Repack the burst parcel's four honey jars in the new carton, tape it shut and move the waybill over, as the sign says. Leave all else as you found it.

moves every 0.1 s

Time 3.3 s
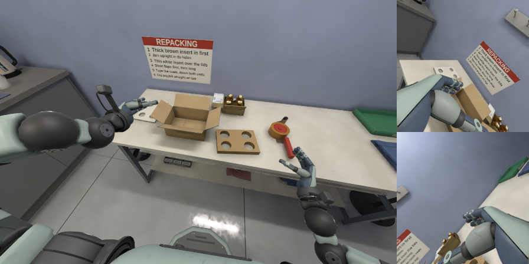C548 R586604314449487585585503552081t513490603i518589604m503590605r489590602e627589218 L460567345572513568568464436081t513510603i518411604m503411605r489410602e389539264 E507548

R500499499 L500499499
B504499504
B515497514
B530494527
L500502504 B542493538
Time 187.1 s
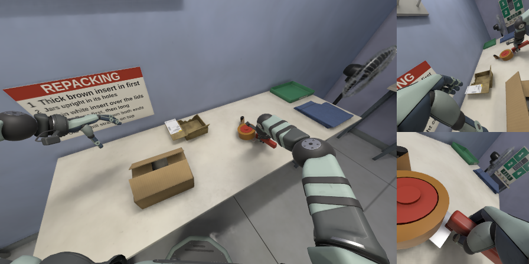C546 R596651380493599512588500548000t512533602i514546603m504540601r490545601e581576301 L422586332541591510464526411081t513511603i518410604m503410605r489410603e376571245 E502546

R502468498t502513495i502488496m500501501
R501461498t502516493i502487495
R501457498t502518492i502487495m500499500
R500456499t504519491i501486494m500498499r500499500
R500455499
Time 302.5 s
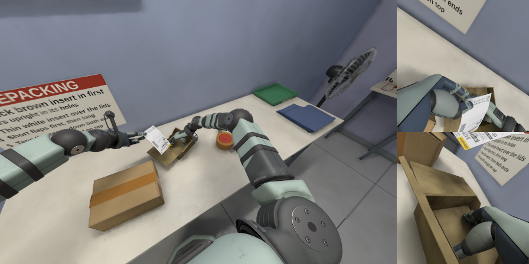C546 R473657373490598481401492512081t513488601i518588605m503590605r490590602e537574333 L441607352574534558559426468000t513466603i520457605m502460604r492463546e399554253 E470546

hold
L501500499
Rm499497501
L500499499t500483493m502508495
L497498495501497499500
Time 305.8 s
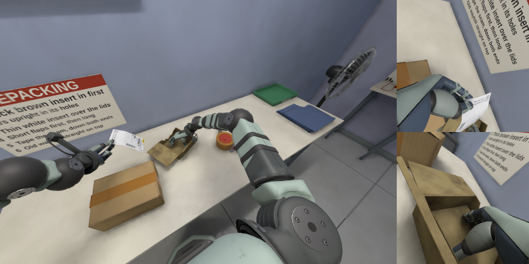C546 R473657373489598481401492513081t512487600i518588605m504589606r490590602e537574333 L422594328527517595561421497000t512466604i520457605m503460604r492463546e390545232 E470546

R499506502499506498500
R498505503499507498500m497498500 Lm499508495
R497505504499508498500
R496505504499508498500m496499500
R497504504499507498500t500501501 Lm498507496
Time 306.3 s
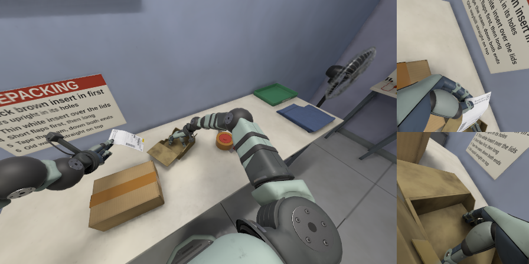C546 R471658375487597482403492525081t513485599i518588605m505587605r490590602e536573333 L422594328527517595561420497000t514466604i520457605m507460604r492463546e390545232 E470546

R497504504499507498500m495501501
R497504504500507498500m496502501
R497504504500507498500m496502501
R497505504499507498500t499501500
R496505504499508498500m497501500
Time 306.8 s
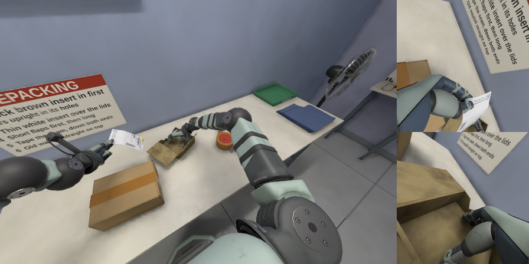C546 R468657378485598483407492536081t513485600i518588605m503589606r490590602e535573333 L422594328527517595561421497000t514466604i520457605m507460604r492463546e390545232 E470546

R497504503499508498500m497501500
R497504503499507498500
R497504503499507499500
R497505503499507499500t500502502m498501500 Lt500482492i498507497m498508495
R497505504499507498500t500503502
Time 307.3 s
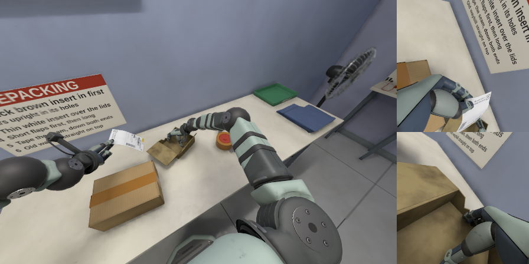C546 R466657380483597485412492547081t512485600i518588605m502590605r490590602e534572333 L422594328527517595561420497000t513466604i520457605m505459604r492463546e390545232 E470546

R496504504499507498500t500504502
R496504503499507499500m499500501
R496505502499507499500t501503502
R497505502499507499500t501502501m499499501
R497505502499507499500m499498501
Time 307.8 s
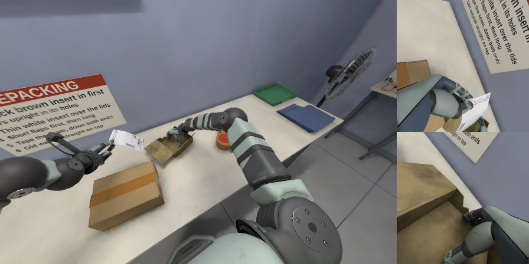C546 R463658382482598487418493557081t511486601i518588605m503592605r490590602e531572332 L422594328527517595561421497000t512466604i520457605m502460604r492463546e390545232 E470546

R496505503499507499500t502501500
R496505503499507499500t502500500m499497500
R497505503499507499500
R497505503499507499500
R497505504499507499500
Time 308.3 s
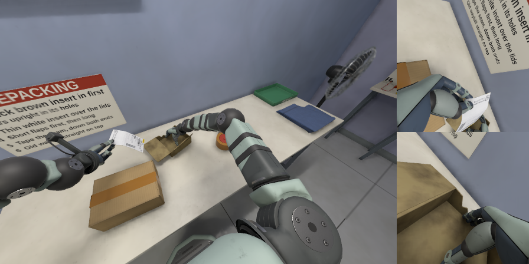C546 R460658385480597489426492567081t512484600i518588605m504589605r490590602e529573332 L422594328527517595561420497000t512466604i520457605m502460604r492463546e390545232 E470546

R497505504498507499500 Li498508496m502509494
R497505503498508498500
R497505503499508498500
R497505503499507499500m497499501 Lt500483492m499508495
R498505504499507499500
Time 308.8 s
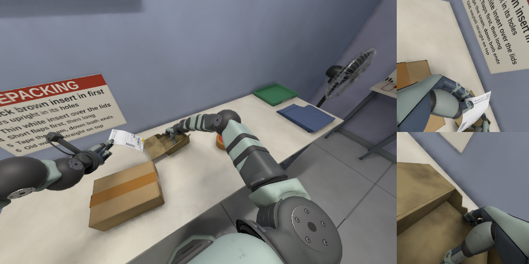C546 R458658387479597492435492575081t512485600i518588605m504589605r490590602e526573331 L422594328527517595561420497000t514466604i520457605m507460604r492463546e390545232 E470546

R498505504498507499500
R497505503498507499500m497499501
R497505503498507499500
R498505503499507499500
R497505503498507499500m497500500
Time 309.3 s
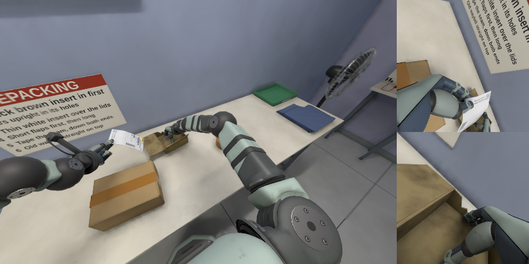C546 R455657390478597494444492583081t513485600i518588605m503589606r490590602e523575330 L422594328527517595561420497000t514466604i520457605m507459604r492463546e390545232 E470546

R497505503498507499500
R498505503498507499500
R498505502498506499500
R500505501498504499500
hold
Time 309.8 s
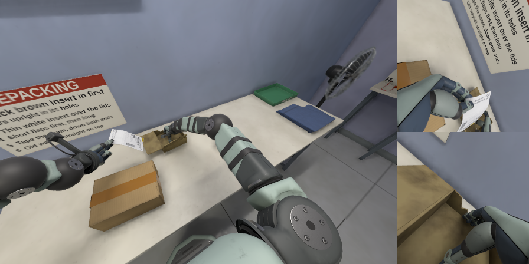C546 R453657392477597496452493587081t513485600i518588605m502589605r490590602e519576329 L422594328527517595561420497000t514466604i520457605m507459604r492463546e390545232 E470546

Rm499500500
hold
R501499499500500500500t500501500m499501500
R503494497499500499500
R505487495
R505476494499501499500t500502503m501500500
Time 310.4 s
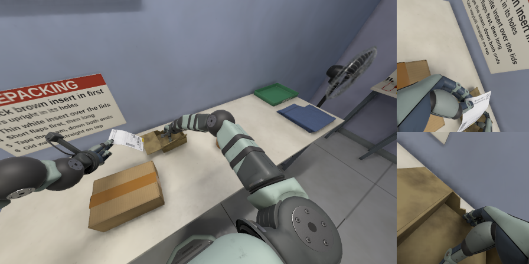C546 R455654390478597495452494588081t513486600i518588605m502590605r490590602e521572328 L422594328527518595561420498000t514466604i520457605m507459604r492463546e390545231 E470546

R504468494t500503503m502500500
R503461495t500503503
R504459496 Lt501483492i498507497m498509495
R509458496
R516459496
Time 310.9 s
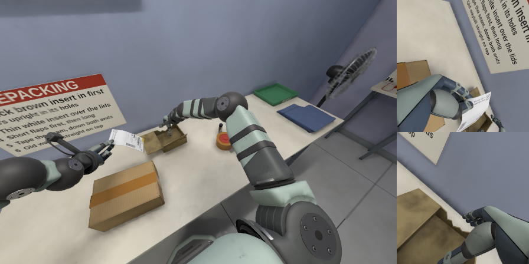C546 R457634388479598495453494588081t513489603i518588605m503590605r490590602e527556328 L422594328527517595561420497000t513466603i520457605m502460604r492463546e390545231 E470546

R526461495
R534464493
R535467493
R531472494
R523479495
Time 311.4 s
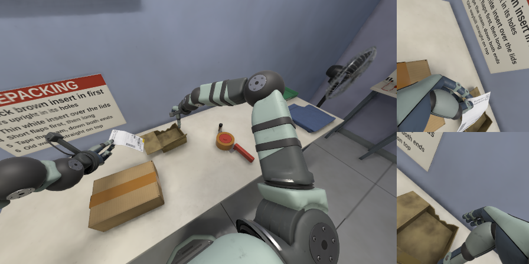C546 R471618385478597495452494588081t513489603i518588605m503590605r490590602e543540325 L422594328527517595561421497000t513466603i520457605m502460604r492463546e390545232 E470546

R516486496
R508492498
hold
hold
hold
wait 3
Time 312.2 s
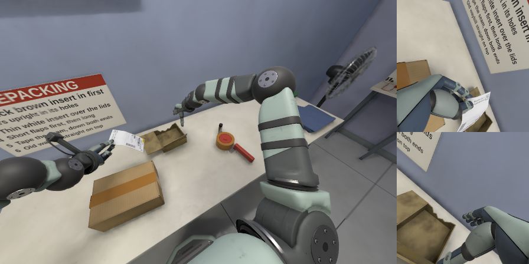C546 R476614385479598495452494588081t513489603i518588605m503590605r490590602e547538323 L422594328527518595561420497000t513466603i520457605m502460604r492463546e390545232 E470546

Lt501483493i497508497m502509495
hold
hold
R500499498
Lt499483492i498509496m499508495
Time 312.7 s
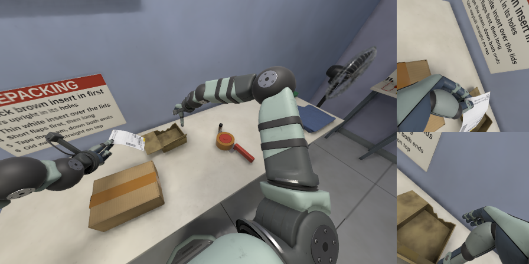C546 R476614384479598495452494588081t513489603i518588605m503590605r490590602e547538323 L422594328527518595561420497000t514466604i519456605m505460604r492463546e390545232 E470546

B497499505
B489494518
R501499498 B478488536
B468483551
B462480560
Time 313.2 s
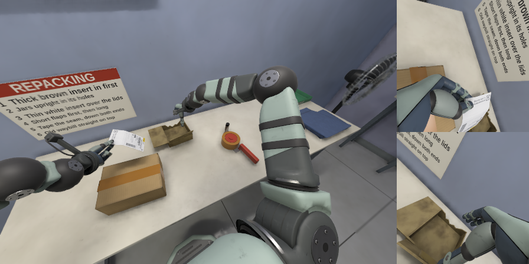C546 R476614384479598495452494588081t513489603i518588605m503590605r490590602e549537322 L423594327527518595561420497000t513466603i519456605m504460604r492463546e389545234 E470546

B461479561
B465481555
B474486543
B485492526
hold
